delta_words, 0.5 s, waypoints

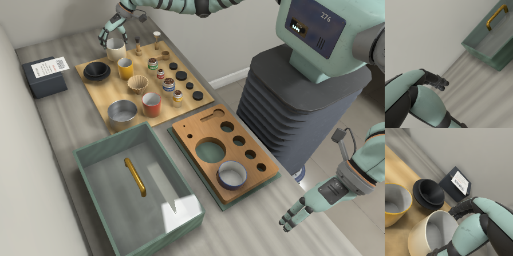R -246 666 909, -1 100 0, -90 0 -45, 68, tips 13 0 105, 18 81 106, 4 81 105. L 265 529 207, 0 100 0, 85 0 53, 81, tips 13 10 103, 18 -89 104, 3 -89 105. Base. Camera 1529, 6 79 61, 100 -8 0

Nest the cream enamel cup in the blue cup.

R right 43 up 69 near 54 ccw 3 close 15t500516501i500490501m500494500 L right 0 tipaway 0 B500500500
